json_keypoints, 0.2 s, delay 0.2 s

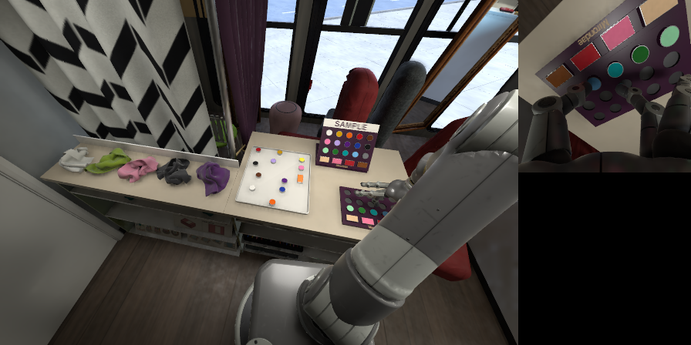R 447 -335 52, 3 3 -100, 67 74 4, 41, tips 0 -35 176, 30 123 159, 0 30 178, -30 124 157. Base. Camera 14 164 771, 62 6 -78, 10 -99 0
{"arm": {"points": [443.5, -338.7, 171.5, 426.5, -357.5, 50.3, 467.3, -311.8, 53.0], "thumb": [0.0, -34.5, 175.9], "index": [30.3, 122.5, 159.0], "middle": [0.0, 30.1, 178.4], "ring": [-30.3, 124.4, 157.2]}, "base": [0.0, 0.0, 0.000]}

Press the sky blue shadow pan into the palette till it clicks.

{"arm": {"points": [453.2, -329.9, 158.6, 437.9, -346.7, 37.0, 477.7, -302.1, 40.6], "thumb": [0.0, -33.3, 175.9], "index": [30.3, 125.6, 156.0], "middle": [0.0, 30.2, 178.4], "ring": [-30.3, 124.3, 157.3]}}
